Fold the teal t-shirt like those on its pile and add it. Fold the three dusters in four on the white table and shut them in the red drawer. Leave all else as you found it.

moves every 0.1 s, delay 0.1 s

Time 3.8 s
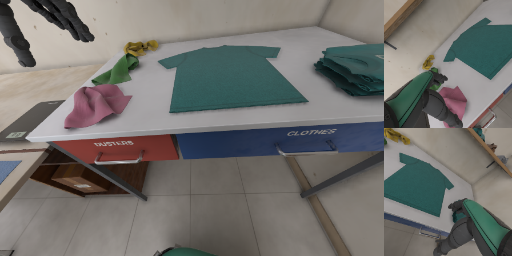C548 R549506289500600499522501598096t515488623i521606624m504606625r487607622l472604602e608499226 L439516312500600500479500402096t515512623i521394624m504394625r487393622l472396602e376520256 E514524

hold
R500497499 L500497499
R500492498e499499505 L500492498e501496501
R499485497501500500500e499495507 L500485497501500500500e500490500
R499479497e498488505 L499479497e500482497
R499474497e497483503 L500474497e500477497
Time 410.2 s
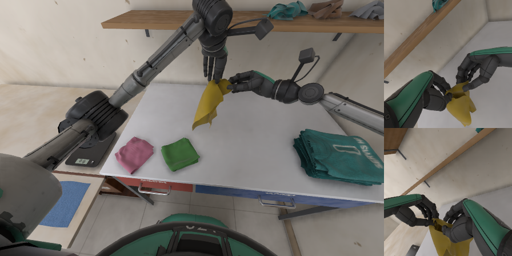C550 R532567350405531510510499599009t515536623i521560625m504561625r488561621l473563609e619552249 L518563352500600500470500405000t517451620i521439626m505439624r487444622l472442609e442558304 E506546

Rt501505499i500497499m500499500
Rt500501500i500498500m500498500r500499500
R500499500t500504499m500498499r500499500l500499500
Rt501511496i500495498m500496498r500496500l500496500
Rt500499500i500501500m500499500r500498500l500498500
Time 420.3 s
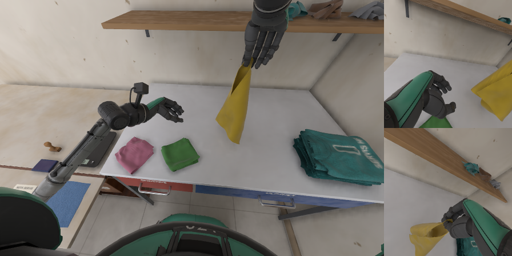C550 R537544340500600501551499586000t517549621i525554625m504554626r488548621l473550610e597516277 L486589336576565505507500400030t515475624i521431625m504430625r487430622l472428609e398592250 E506546

hold
hold
hold
hold
L511499506500506499500m500501500l500501500
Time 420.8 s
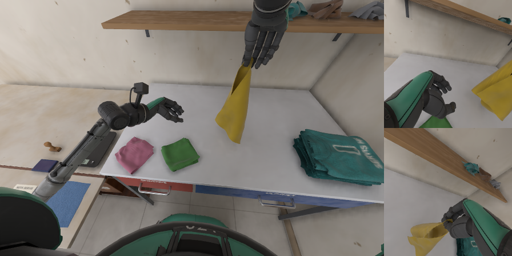C550 R537544340500600501551499586000t517549621i525554625m504554626r488548621l473550610e597516277 L486589336576565505507500400030t515475624i521431625m504430625r487430622l472428609e398592250 E506546

L522498513500512498500m499500500r500501500
L527498517500515498500t500496500i500502500m500501500
L527499516500516498500t500499500i500501500m500501500l501501500
L526499514500516498500t500496500i500502500
L525498512500516498500t500501500i499500500r500501500l500501500
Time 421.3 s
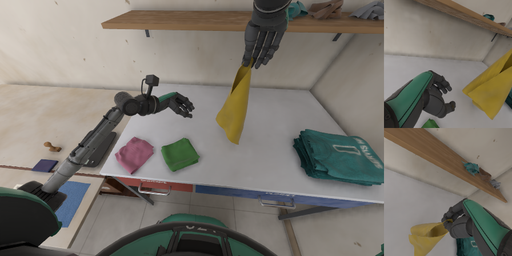C550 R537544340500600501551499586000t517549621i525554625m504554626r488548621l473550610e597516277 L496589341577562489486500401027t515473624i521432625m504431625r487431622l472429609e403591261 E506546

L523498510499515498500i500501500m500501500l500501500
L523499508499515498500t500501500m499500500r500501500l500501500
L522499507500515498500m500501500
L521499505500515498500r500501500l500501500
L519499503500515498500t500496499i500502499
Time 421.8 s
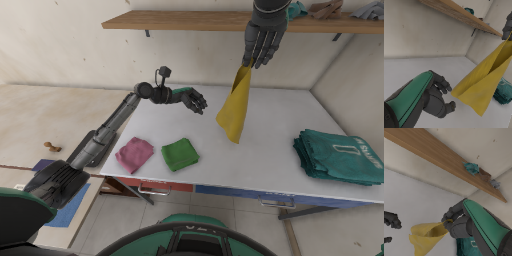C550 R537544340500600501551499586000t517549621i525554625m504554626r488548621l473550610e597516277 L508588345573560468460499408026t515474624i521433625m504432625r487432622l473430610e413590275 E506546

L519500501500514498500t500499500i500501500m500501500
L517501500500509498500t500497500i500502500
L516503498500504499500t501494499i500503500m500502500
L515506495t500501500i500499500m500501500
L514508493
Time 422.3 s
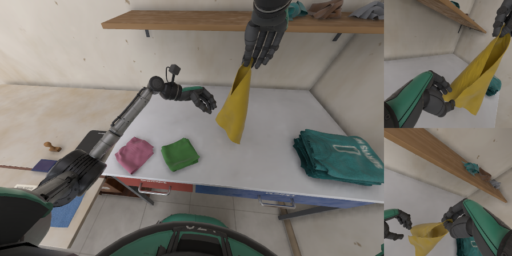C550 R537544340500600501551499586000t517549621i525554625m504554626r488548621l473550610e597516277 L516589345568558455445500416019t515469624i521436625m504434625r487433622l472431610e422588281 E506546

L513511491
L512513491
L511514489
L510513488
L506509491
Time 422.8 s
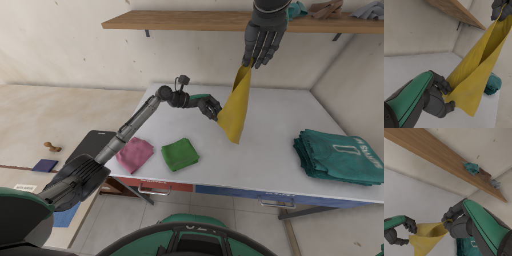C550 R537544340500600501551499586000t517549621i525554625m504554626r488548621l473550610e597516277 L522595340569558455446500416024t515472624i521434625m504434625r487433622l472431610e424591279 E506546

hold
hold
hold
hold
hold
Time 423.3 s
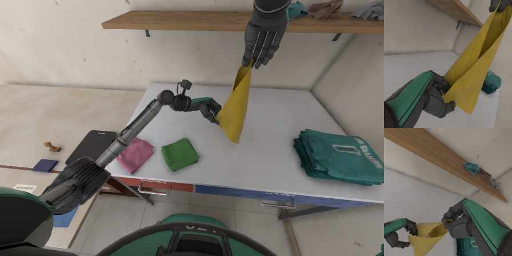C550 R537544340500600501551499586000t517549621i525554625m504554626r488548621l473550610e597516277 L524597339569558456446500416024t515472624i521434625m504434625r487433622l472431610e425592278 E506546

hold
hold
hold
hold
hold
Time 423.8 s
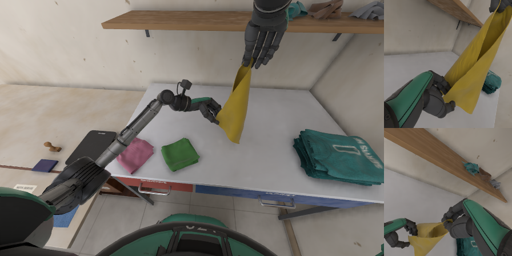C550 R537544340500600501551499586000t517549621i525554625m504554626r488548621l473550610e597516277 L523597339569558456446500416024t515472624i521434625m504434625r487433622l472431610e425592278 E506546

hold
hold
hold
hold
hold
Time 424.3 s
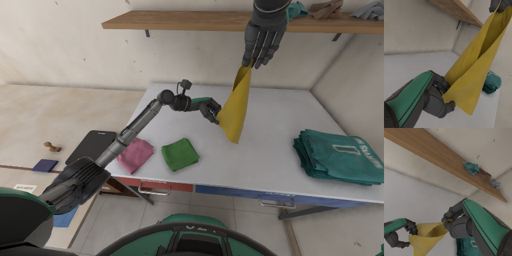C550 R537544340500600501551499586000t517549621i525554625m504554626r488548621l473550610e597516277 L523597339569558456446500416024t515472624i521434625m504434625r487433622l472431610e425592278 E506546

hold
Lm500501500r500501500l500501500
Lt500499500r500505500l500506500
Lt501494499i500503500m500502500r500506500
Lt500498500i500502500r500501500l500501500
Lt500496499i500502499r500503500l500503500
Lt500503501i500500501r501500500l500501500
Lt500500501i500501500r500502500
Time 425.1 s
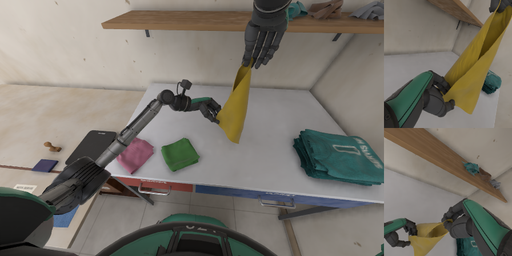C550 R537544340500600501551499586000t517549621i525554625m504554626r488548621l473550610e597516277 L523597339569558456446500416017t515468623i521436625m504436625r487438622l472436610e425592278 E506546

Lt500503501i500499500r500499500
Lt500499500i500502500r500501500
Lt501491497i500505499m500503499r500503500l500503500
Lt500497500i500502500m500502500r500499500l500499500
Lt500496499i500501499r500502500l500502500
Lt499504502i500498501m500499501r500499500l500499500
Lt500501500i500500501m501500500r500502500l500502500
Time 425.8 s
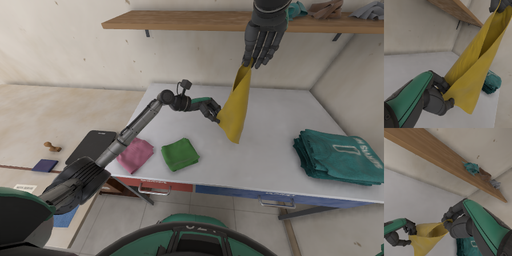C550 R537544340500600501551499586000t517549621i525554625m504554626r488548621l473550610e597516277 L523597339569558456446500416012t515466623i521439625m504438625r488440622l472438610e425592278 E506546

Lt500502501i500498501m500501500r500501500
Lt500499500i500501500m500501500
L500500499t500493499i500504499m500502500r500503500l500503500
Lt500498500i500503500m500502500r500499500l500499500
Lt500495499i500503499r500503500l500503500
Lt501492498i500505499m500503499r500503500
Lt501486495i500508497m500504498r500504500l501504500
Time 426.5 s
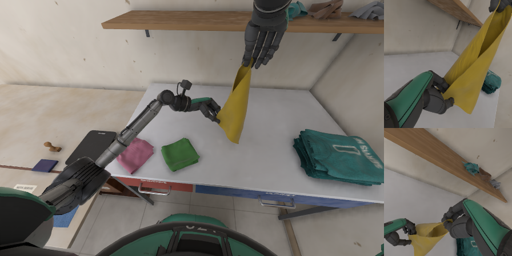C550 R537544340500600501551499586000t517549621i525554625m504554626r488548621l473550610e597516277 L523597339569558456446500416008t515464624i521441625m504440625r488442622l472440610e425592278 E506546

Lt501485494i499508497m500505498
Lt502479490i499512495m500506497r500502500
Lt503478489i499513495m500505498
Lm500505498l500501500
Lt503479489i499515494r500501500
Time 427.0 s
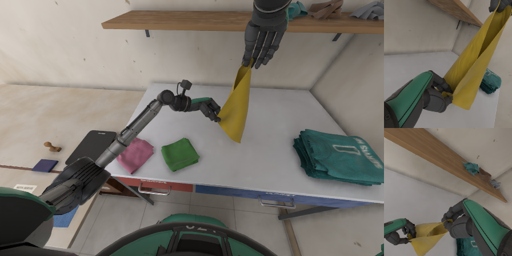C550 R537544340500600501551499586000t517549621i525554625m504554626r488548621l473550610e597516277 L523597339569558456446500416000t516456622i521443624m504445623r488446622l473444610e425592278 E506546

Lt503479489l500502500
Lm501505498r500501500
hold
hold
hold
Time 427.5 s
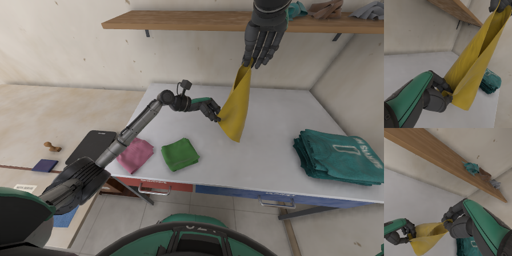C550 R537544340500600501551499586000t517549621i525554625m504554626r488548621l473550610e597516277 L523597339569558456446500416000t516455621i521443625m504446623r488447622l473446610e425592278 E506546

hold
hold
hold
hold
hold
